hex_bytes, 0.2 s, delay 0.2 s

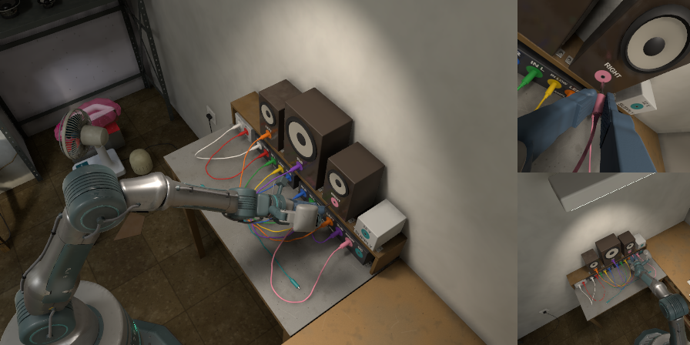R 143 1002 654, 86 47 20, 45 -54 -70, 12. Base. Camera 1167, -2 78 62, 100 3 0

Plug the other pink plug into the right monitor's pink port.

8117EC851800800800FE9800800800
